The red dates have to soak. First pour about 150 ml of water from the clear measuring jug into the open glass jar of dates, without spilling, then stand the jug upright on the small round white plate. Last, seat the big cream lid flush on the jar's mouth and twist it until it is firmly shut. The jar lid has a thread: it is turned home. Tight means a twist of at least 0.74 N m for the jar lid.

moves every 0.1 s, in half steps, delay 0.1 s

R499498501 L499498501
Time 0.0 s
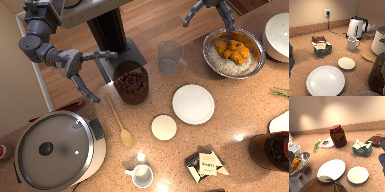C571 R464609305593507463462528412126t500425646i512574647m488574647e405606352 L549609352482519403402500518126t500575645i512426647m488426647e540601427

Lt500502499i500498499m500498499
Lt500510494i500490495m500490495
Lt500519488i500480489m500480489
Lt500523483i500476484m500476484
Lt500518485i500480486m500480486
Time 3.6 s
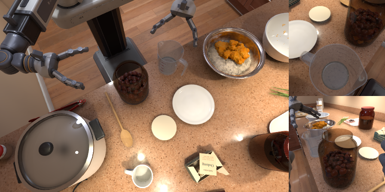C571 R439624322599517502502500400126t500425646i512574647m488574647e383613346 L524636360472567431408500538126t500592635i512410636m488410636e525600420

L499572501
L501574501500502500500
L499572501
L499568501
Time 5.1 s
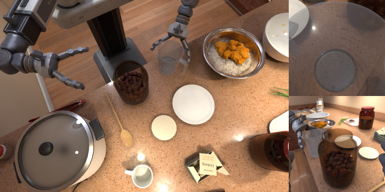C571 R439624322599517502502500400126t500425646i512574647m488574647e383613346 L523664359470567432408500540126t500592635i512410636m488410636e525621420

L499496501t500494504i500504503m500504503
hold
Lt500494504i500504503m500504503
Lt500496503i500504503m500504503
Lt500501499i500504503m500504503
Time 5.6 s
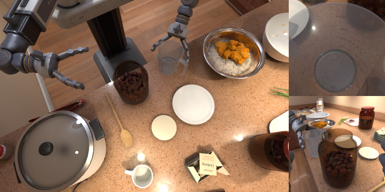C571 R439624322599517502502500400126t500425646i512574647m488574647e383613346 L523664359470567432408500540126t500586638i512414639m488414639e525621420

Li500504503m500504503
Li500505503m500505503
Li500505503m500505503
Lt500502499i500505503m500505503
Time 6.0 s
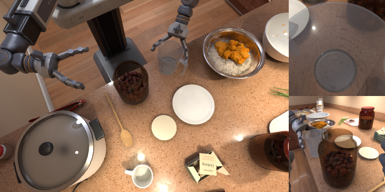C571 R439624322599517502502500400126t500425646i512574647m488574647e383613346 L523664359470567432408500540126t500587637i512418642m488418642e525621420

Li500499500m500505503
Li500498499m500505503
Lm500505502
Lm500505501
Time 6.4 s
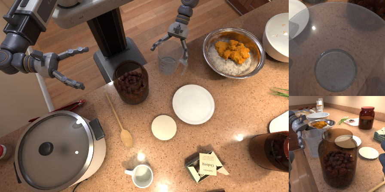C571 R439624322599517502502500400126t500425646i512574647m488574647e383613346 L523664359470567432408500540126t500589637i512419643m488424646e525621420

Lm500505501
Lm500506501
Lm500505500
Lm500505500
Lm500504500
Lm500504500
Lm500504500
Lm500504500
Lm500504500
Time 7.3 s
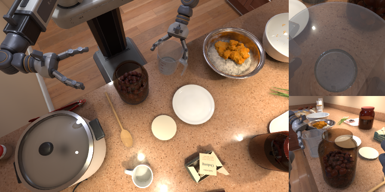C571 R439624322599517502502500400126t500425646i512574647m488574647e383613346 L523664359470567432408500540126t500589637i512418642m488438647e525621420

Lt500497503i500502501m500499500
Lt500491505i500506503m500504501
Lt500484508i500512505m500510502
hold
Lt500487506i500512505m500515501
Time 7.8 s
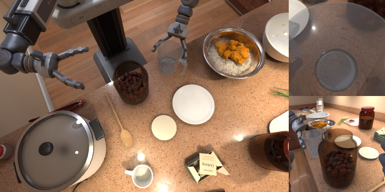C571 R439624322599517502502500400126t500425646i512574647m488574647e383613346 L523664359470567432408500540126t500580642i512426646m488440647e525621420

Lt500489505i500511504m500518500
Lt500487506i500512503m500520499
Lt500486505i500510501m500521499
Lt500485505i500508501m500521499
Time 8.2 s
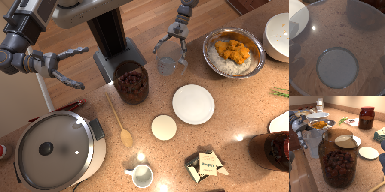C571 R439624322599517502502500400126t500425646i512574647m488574647e383613346 L523664359470567432408500540116t500575645i512439650m488445647e525621420

L500494500t500483505i500506500m500522499
L500484500t500482505i500508500m500524499
L500472503t500481505m500526499
L500458503i500510501m500527499
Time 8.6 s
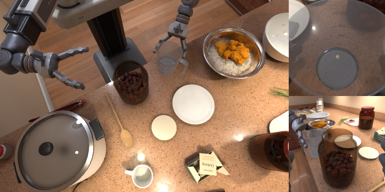C571 R439624322599517502502500400126t500425646i512574647m488574647e383613346 L523662359470567432408500540114t500574645i512441649m488444647e525620419

L500452503
L499454501t500480506i500512502m500529499
L499464501
Lt500478506i500513502m500530499
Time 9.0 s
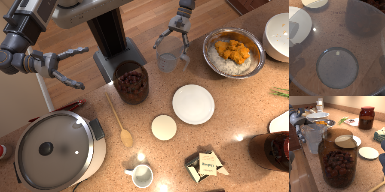C571 R439624322599517502502500400126t500425646i512574647m488574647e383613346 L523654359470567432408500540114t500575645i512441649m488445647e525614420

hold
Lt500477506i500514501m500531498
Lt500476506i500515501
L501494493499498499500
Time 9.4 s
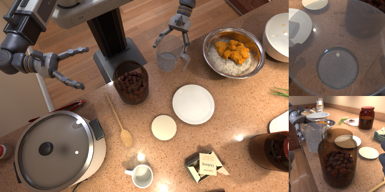C571 R439624322599517502502500400126t500425646i512574647m488574647e383613346 L523653359470567432408500540114t500575645i512442650m488445647e525612420

L503488477497492497500
L504484459496484496500
L505480443493476493500t500478506i500516502m500532498
L505476435491472492500
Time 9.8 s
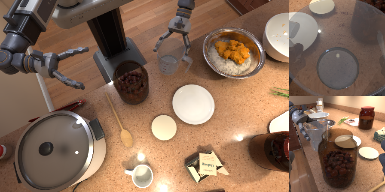C571 R439624322599517502502500400126t500425646i512574647m488574647e383613346 L524651353477566429406503533114t500575645i512442650m488445647e523611417

L505476435493470490500
L505478441493470490500
L505478446494470489500
L502476452496468487500
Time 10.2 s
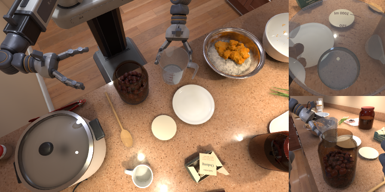C571 R439624322599517502502500400126t500425646i512574647m488574647e383613346 L526647339498564423401511512114t500575645i512443650m488446647e515610408

L500476458496468487500
L495474465496472484500
L493470470497474483500
L487464479496476479500
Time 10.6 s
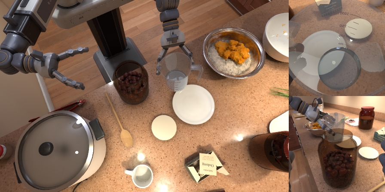C571 R439624322599517502502500400126t500425646i512574647m488574647e383613346 L526642330521561424403521490114t500576645i512443650m488446647e505607401

L483460486497482475500
L479456493498490470500
L476454499498494467500
L473456502498498467500
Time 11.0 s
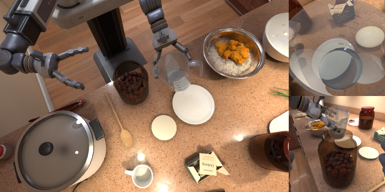C571 R439624322599517502502500400126t500425646i512574647m488574647e383613346 L523634326540554426410539479114t500576645i512443650m488446647e494605396

L472458503500500466500
L472458503500500466500
L470458502498500467500
L469460503498500467500
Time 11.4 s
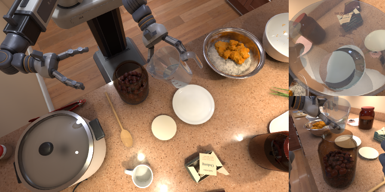C571 R439624322599517502502500400126t500425646i512574647m488574647e383613346 L517626326552542426422559478114t500576644i512443650m488446647e483603396

L469464503500500466500
L472468503500500472500
L479474502498500479500
L487482502500500486500
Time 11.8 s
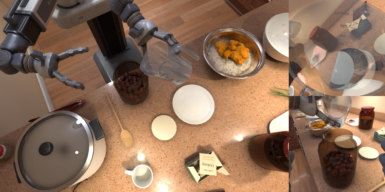C571 R439624322599517502502500400126t500425646i512574647m488574647e383613346 L511619326560530426436574478114t500576644i512444650m488447647e474604397

L494490503
hold
L500496503499500499500
hold
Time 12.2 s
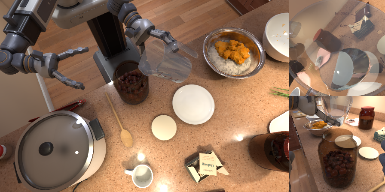C571 R439624322599517502502500400126t500425646i512574647m488574647e383613346 L510618326561528426440577479114t500576644i512444650m488447647e472604397

hold
hold
hold
hold
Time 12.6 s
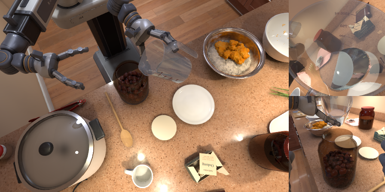C571 R439624322599517502502500400126t500425646i512574647m488574647e383613346 L510618326561527426440577478114t500576644i512444650m488447647e472604397

L501498504
hold
hold
hold
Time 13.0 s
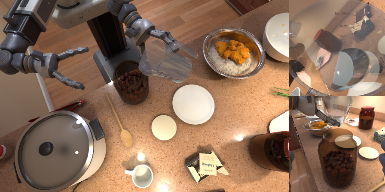C571 R439624322599517502502500400126t500425646i512574647m488574647e383613346 L510618327561527426440577478114t500576644i512444650m488447647e472604397

L492488503500500492500
L483478503500500483500
L479476502498498479500
L479480502498498479500
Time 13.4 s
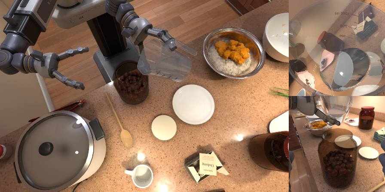C571 R439624322599517502502500400126t500425646i512574647m488574647e383613346 L508615327563523426446581478114t500576644i512444650m488447647e470604397

L480484503500500477500
L482486504500500477500
L483488503500500480500
L484488502498500484500
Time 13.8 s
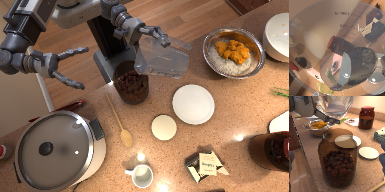C571 R439624322599517502502500400126t500425646i512574647m488574647e383613346 L504612327567512426459589478114t500577644i512444650m488447647e466607397

L487492502498500487500
L490492501500500486500
L492492503500500486500
L490492504498500487500
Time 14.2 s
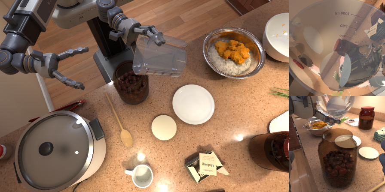C571 R439624322599517502502500400126t500425646i512574647m488574647e383613346 L502611326567505426469592478114t500577644i512444650m488447647e463609397

L490494504498500487500
L492494503500500486500
L493492501501500487500
L490492501500500489500
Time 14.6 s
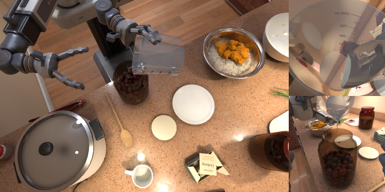C571 R439624322599517502502500400126t500425646i512574647m488574647e383613346 L500610327568499426477595478114t500577644i512444650m488447647e461611397

L490492501498500487500
L490494501498500487500
L492494503500500486500
L492494503500500486500
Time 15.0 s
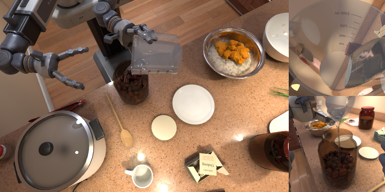C571 R439624322599517502502500400126t500425646i512574647m488574647e383613346 L498609326567493426486596477114t500577644i512444650m488447647e460613397

L492492503500500489500
L492492503500500489500
L492494503498500487500
L492496503498500487500
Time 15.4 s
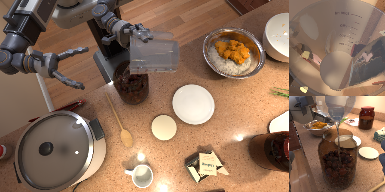C571 R439624322599517502502500400126t500425646i512574647m488574647e383613346 L496608327566487426494597478114t500577644i512444650m488447647e459615397

L492496503500500486500
L492494503501500487500
L490494501500500489500
L490494501498500487500
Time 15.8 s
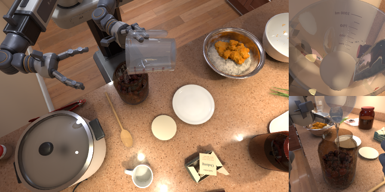C571 R439624322599517502502500400126t500425646i512574647m488574647e383613346 L494608327565481426503597478114t500577644i512444650m488447647e458618397

L493494501500500486500
L493494501501500487500
L492496503500500489500
L490496504498502487500
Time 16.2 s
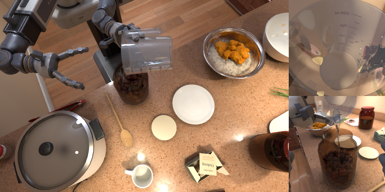C571 R439624322599517502502500400126t500425646i512574647m488574647e383613346 L492607326563475426512597478114t500577644i512444650m488447647e457620396

L492496503498500487500
L493496501500500489500
hold
hold
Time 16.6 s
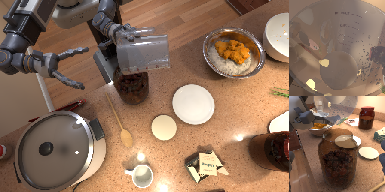C571 R439624322599517502502500400126t500425646i512574647m488574647e383613346 L490607327560470426520595478114t500577644i512444650m488447647e457622396

hold
hold
hold
hold
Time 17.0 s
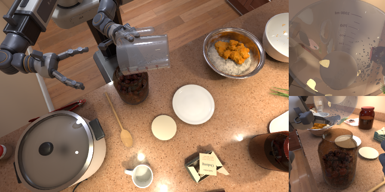C571 R439624322599517502502500400126t500425646i512574647m488574647e383613346 L490607327560470426520595478114t500577644i512444650m488447647e457623397

hold
hold
hold
hold
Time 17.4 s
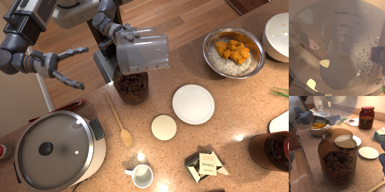C571 R439624322599517502502500400126t500425646i512574647m488574647e383613346 L490607327560470426520595478114t500577644i512444650m488447647e457623397

hold
hold
hold
hold
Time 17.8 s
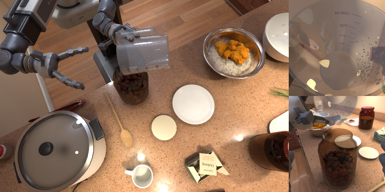C571 R439624322599517502502500400126t500425646i512574647m488574647e383613346 L490607327560470426520595478114t500577644i512444650m488447647e457623397

hold
hold
hold
hold
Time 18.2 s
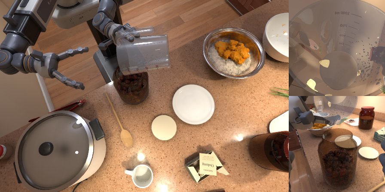C571 R439624322599517502502500400126t500425646i512574647m488574647e383613346 L490607327560470426520595478114t500577644i512444650m488447647e457623397

hold
hold
hold
hold
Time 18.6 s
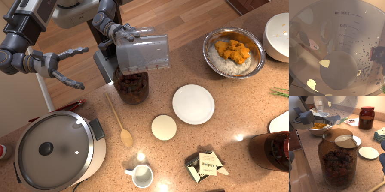C571 R439624322599517502502500400126t500425646i512574647m488574647e383613346 L490607327560470426520595478114t500577644i512444650m488447647e457623397

hold
hold
hold
hold
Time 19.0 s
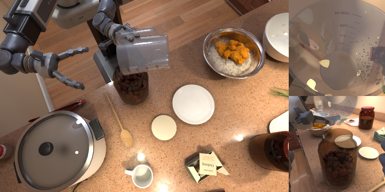C571 R439624322599517502502500400126t500425646i512574647m488574647e383613346 L490607327560470426520595478114t500577644i512444650m488447647e457623397

hold
hold
hold
hold
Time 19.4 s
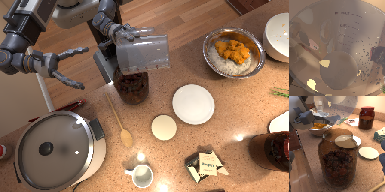C571 R439624322599517502502500400126t500425646i512574647m488574647e383613346 L490607327560470426520595478114t500577644i512444650m488447647e457623397

hold
hold
L509498503500500511500
L520500503500500525500
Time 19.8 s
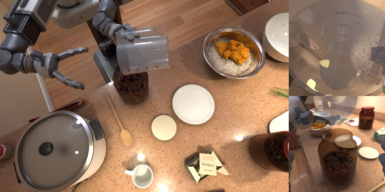C571 R439624322599517502502500400126t500425646i512574647m488574647e383613346 L490607327560470426519596478114t500577644i512444650m488447647e457623397

L530504504499500538500
L537508503499500547500
L540510503499500550500
L542512502500500551500
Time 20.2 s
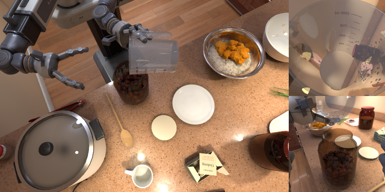C571 R439624322599517502502500400126t500425646i512574647m488574647e383613346 L497609327566489426491597478114t500577644i512444650m488447647e459616397

L542514502500500551500
L542518502500500551500
L542524502500500551500
L548528502500498551500
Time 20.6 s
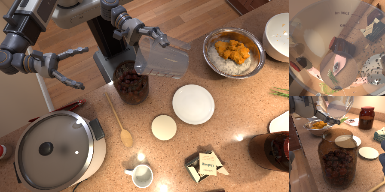C571 R439624322599517502502500400126t500425646i512574647m488574647e383613346 L506614327566514426456587478114t500577644i512444650m488447647e465608397

L551534502499498550500
L555540498499498550500
L561542490498496551500
L569542481496494552500
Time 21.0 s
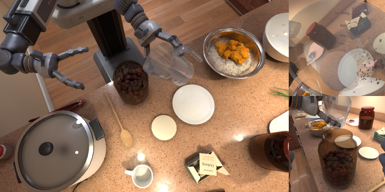C571 R439624322599517502502500400126t500425646i512574647m488574647e383613346 L516622326557537427428565477114t500577644i512444650m488447647e477603396

L576544471496490550500
L583544464495488548500
L587544460495486548500
L587544460495484548500
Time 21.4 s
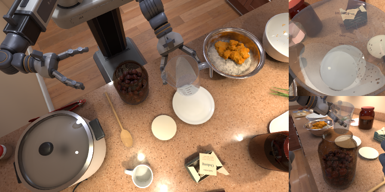C571 R439624322599517502502500400126t500425646i512574647m488574647e383613346 L533633319546554429412535469114t500577644i512444650m488447647e495603388

L583552461496486547500
L575560467495488542500
L552570478496490530500
L527572490499494516500
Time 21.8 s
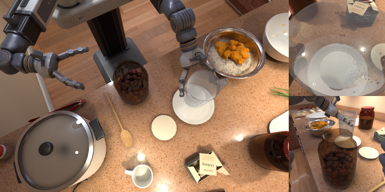C571 R439624322599517502502500400126t500425646i512574647m488574647e383613346 L549645311533565431409504459114t500576644i512444650m488447647e516606377

L508558497
L501536501
L499514504
L499502504
